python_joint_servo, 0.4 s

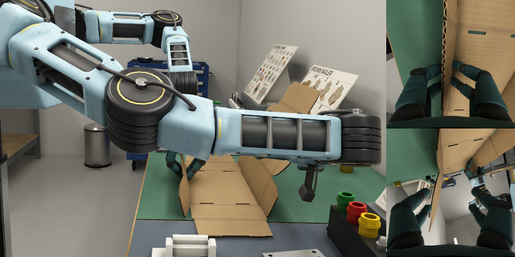R joints 59 32 -46 42 -57 98 10, 558 -181 146, -16 93 -34, -96 -8 25, 74, tips 19 -45 131, 19 45 131, -19 45 131, -19 -47 131. L joints 95 23 -117 111 -100 66 93, 391 49 19, 8 1 -100, 100 5 8, 0, tips 18 8 128, 19 -5 127, -19 -7 128, -19 5 127. Torso joints 733. Base. Camera 313 -927 357, 9 97 -22, 100 -8 4
right.servo_j([1.035, 0.567, -0.796, 0.741, -0.992, 1.707, 0.171])
right.gripper.move(0.074)
right.move_thumb(0.019, -0.045, 0.131)
right.move_index(0.019, 0.045, 0.131)
right.move_middle(-0.019, 0.045, 0.131)
right.move_ring(-0.019, -0.047, 0.131)
left.servo_j([1.655, 0.408, -2.037, 1.940, -1.747, 1.144, 1.619])
left.gripper.move(0.000)
left.move_thumb(0.018, 0.008, 0.128)
left.move_index(0.019, -0.005, 0.127)
left.move_middle(-0.019, -0.007, 0.128)
left.move_ring(-0.019, 0.005, 0.127)
torso.move(0.733)
base.move(0.000, 0.000, 0.000)

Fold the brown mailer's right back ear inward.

right.servo_j([1.032, 0.705, -0.870, 0.992, -1.137, 1.635, 0.253])
right.gripper.move(0.076)
right.move_index(0.019, 0.046, 0.131)
right.move_ring(-0.019, -0.046, 0.131)
left.servo_j([1.636, 0.357, -2.029, 1.958, -1.763, 1.146, 1.667])
left.move_thumb(0.018, -0.011, 0.117)
left.move_index(0.019, 0.024, 0.104)
left.move_middle(-0.019, 0.025, 0.103)
left.move_ring(-0.019, -0.025, 0.104)
